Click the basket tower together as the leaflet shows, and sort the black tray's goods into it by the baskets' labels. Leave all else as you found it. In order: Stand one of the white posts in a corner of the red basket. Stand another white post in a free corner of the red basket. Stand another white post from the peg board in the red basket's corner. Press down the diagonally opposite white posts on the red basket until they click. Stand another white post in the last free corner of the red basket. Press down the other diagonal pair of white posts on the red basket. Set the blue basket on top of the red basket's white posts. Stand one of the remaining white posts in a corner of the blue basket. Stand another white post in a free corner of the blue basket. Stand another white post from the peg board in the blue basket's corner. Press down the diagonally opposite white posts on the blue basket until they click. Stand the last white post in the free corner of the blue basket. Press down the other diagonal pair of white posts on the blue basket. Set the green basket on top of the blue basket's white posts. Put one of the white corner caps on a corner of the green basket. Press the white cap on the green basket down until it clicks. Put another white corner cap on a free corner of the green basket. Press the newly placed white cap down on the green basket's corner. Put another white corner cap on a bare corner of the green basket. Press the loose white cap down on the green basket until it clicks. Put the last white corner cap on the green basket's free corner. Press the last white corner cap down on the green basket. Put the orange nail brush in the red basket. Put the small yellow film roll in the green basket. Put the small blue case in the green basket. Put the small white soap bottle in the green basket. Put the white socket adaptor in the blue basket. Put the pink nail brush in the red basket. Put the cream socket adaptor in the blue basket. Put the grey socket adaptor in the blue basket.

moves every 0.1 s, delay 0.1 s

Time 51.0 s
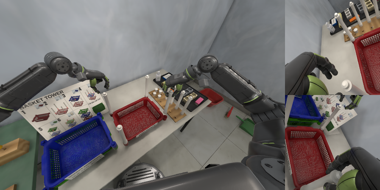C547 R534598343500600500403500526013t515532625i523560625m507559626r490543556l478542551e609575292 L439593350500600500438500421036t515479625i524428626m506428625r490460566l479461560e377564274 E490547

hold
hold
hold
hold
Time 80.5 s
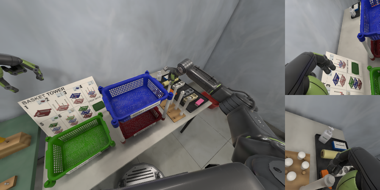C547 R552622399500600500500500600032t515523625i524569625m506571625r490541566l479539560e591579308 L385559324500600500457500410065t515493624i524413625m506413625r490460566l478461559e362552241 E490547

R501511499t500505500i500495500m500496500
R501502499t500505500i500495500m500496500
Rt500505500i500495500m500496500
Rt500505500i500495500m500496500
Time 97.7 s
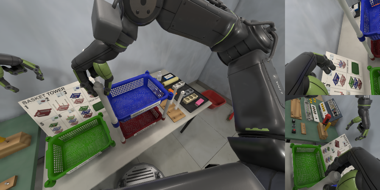C547 R464548301494600493401495509012t515528624i524555626m506555625r490543556l478542551e562525319 L385559324500600500457500410065t515493624i524413625m506413625r490460566l478461559e363552241 E490547

R502500499t500499500i501501500m500501500
Rt500497500i500503500m499503500
R501498499t500495500i500505500m499505500
R501489498t500484499i499522499m500521499r500498503l501498502
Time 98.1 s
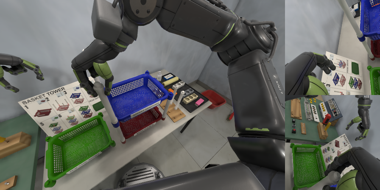C547 R464548301494600493401495509016t515526625i525557626m506556625r490543556l478542551e562525319 L385559324500600500457500410065t515493624i524413625m506413625r490460566l478461559e363552241 E490547

R502477498i500523500m500523500r500497504l500499503
R502472499t500492500i499516500m501517500r500499505l501498506
R503473501t500500501i499505500r500500503l500499504
R511483512500502500500t500502501r500500502
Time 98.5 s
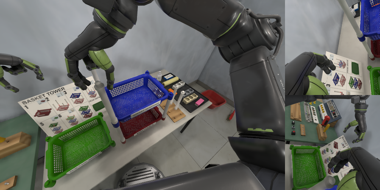C547 R464540301494600493401495509052t515512624i525579626m506579625r490540560l478540554e561521318 L385559324500600500457500410065t515493624i524413625m506413625r490460566l478461559e363552241 E490547

R521495526500504499500t500502500r500500502l500500502
R531510537500505499500r500500502e528514500
R537521543501506499500r500500502
R540527542501506500500r500500502l501500502
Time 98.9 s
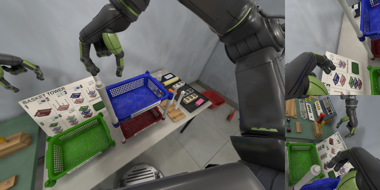C547 R473538312495600493401496514050t515514625i524579626m506580625r490541563l478539558e568523317 L385559324500600500457500410065t515493624i524413625m506413625r490460566l478461559e363552241 E490547

R541530540501505499500r500500502
R542531538501505499500
R542531536501505499500r500499501
R543532534501505499500e531521487
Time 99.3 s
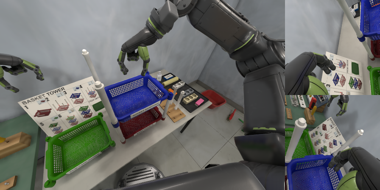C547 R490552330495600495403496522050t515514624i524579626m506580625r490541565l479539559e583536315 L385559324500600500457500410065t515493624i524413625m506413625r490460566l478461559e362552241 E490547

R544532534501506499500
R545532534501506499500
R545532534501505499500
R546532534501505499500
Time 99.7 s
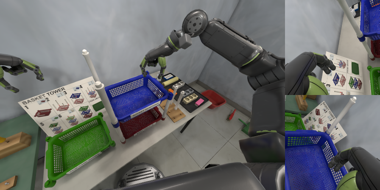C547 R509567346496600496405497530050t515514624i524579626m506580625r490540566l479539560e596546309 L385559324500600500457500410065t515493624i524413625m506413625r490460566l478461559e362552241 E490547

R545530534501505499500
R545529535501505499500e511510489
R545529535501505499500
R546529536501506499500
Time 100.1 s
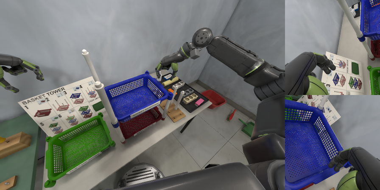C547 R529581361497600497407498538050t515514624i524579626m506580625r490540566l479539560e603552303 L385559324500600500457500410065t515493624i524413625m506413625r490460566l478461559e362552241 E490547

R545529536502506499500
R543531535502505499500
R539533533501505499500
R529535525501505499500
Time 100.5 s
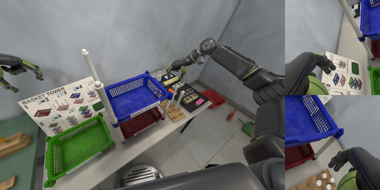C547 R549595378498600499411499545050t515514624i524579626m506580625r490540566l479539560e604557303 L385559324500600500457500410065t515493624i524413625m506413625r490460566l478461559e362552241 E490547

R518534516501504499500e494509504
R508521507
hold
hold
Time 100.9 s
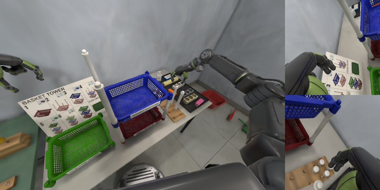C547 R559609385499600499413500550050t515514624i524579626m506580625r490540566l479539560e601562304 L385559324500600500457500410065t515493624i524413625m506413625r490460566l478461559e362552240 E490547

hold
hold
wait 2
R500498499
hold
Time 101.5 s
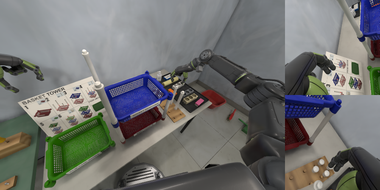C547 R559609386500600500413500550050t515514624i524579626m506580625r490540566l479539560e602562304 L385559324500600500457500410065t515493624i524413625m506413625r490460566l478461559e362552240 E490547

hold
R500499499
hold
R501506499t500505500i500495500m500495500 L504498498
R504519497 L509496497
R504527497t500505500i500494500m500495500 L514494495501502500500
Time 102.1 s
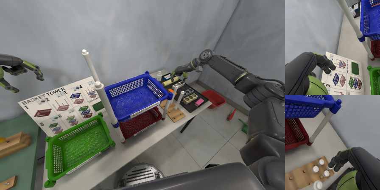C547 R559610386500600500413500550049t515515624i524579626m506579625r490540566l479539560e602562304 L385559324500600500457500410065t515493624i524413625m506413625r490460566l478461559e362552241 E490547

R503528498t500504500i500494500m500495500 L518493494500504500500
R501526499t500504500i500494500m500495500 L520493494500506500500
R501526499t500504500i500494500m500495500 L521492493500507500500
R500520499t500504500i500494500m500495500 L522491492500507500500
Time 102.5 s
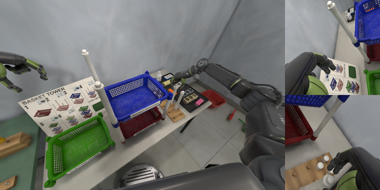C547 R560622385500600500413500550035t515521624i524571626m506572625r490540566l479539560e601567304 L392557322500600500452500412065t515493624i524413625m506413625r490460566l478461559e362551242 E490547

Rt500504500i500494500m500495500 L525490492500508500500
R500500499t500505500i500494500m500495500 L526489492500509499500
Rt500505500i500494500m500495500 L527488492500509499500
Rt500505500i500494500m500495500 L527488492500509500500
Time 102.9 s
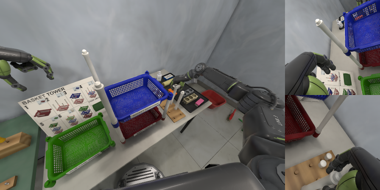C547 R560627385500600500413500550024t515526625i524563626m506566625r490540566l479539560e600570304 L403553319500600500442500419065t515493624i524413625m506413625r490460566l478461559e363550245 E490547

Rt500505500i500493500m500495500 L527489492500509500500
Rt500500499i500498499m500495500 L526488493500509500500
Ri499499499m500495500 L526487493500509500500
R500494499m500495500 L526488492500509500500
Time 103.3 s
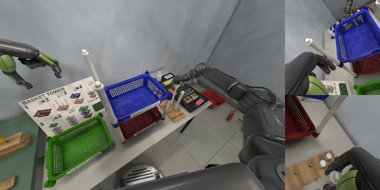C547 R560627385500600500413500550016t515528625i525559626m506560625r490540566l479539560e600570304 L415548316500600500431500427065t515493624i524413625m506413625r490460566l478461559e365549252 E490547

R500486499t500503500i499498500m500500499 L526488492500509500500
R498474499501501500500t501512498i499494498m500497498r500500499l500500499 L526487493500509499500
R495462499500503500500t501519495i499491497m500495497r500500497l500500497e503483502 L526487493500509499500
R487452501500505500500m500493497e500478504 L525487492500509500500e509490515
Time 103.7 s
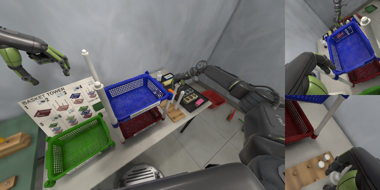C547 R559622385500600500414500551015t515528624i524558626m506558625r490540566l479539559e601568303 L426543313500600500422500438065t515493624i524413625m506413625r490460566l478461559e368546260 E490547

R477446504500506500500i498490497m499492497r500500497 L525488492500509500500
R469443506500506500500r500500497l501501498 L526489492500509500500
R463444507500507499500t502516495m499492496l501501498 L526490492500509499500
R462445507500507499500t502517495i498490496r500500497l501501498 L525490491500508499500
